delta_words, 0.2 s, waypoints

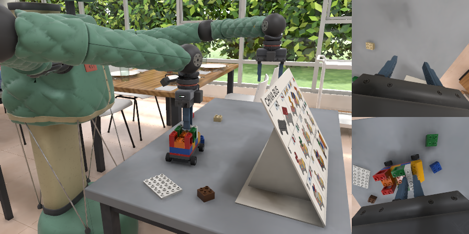R 31 312 837, -1 100 -1, 33 1 94, 14. L 377 228 1123, 0 100 0, 94 0 -34, 67. Base. Camera 1154, -1 32 95, 100 2 0

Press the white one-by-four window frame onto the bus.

R down 6 near 1 tipaway 0 close 7 L right 0 tipaway 0 B500500500
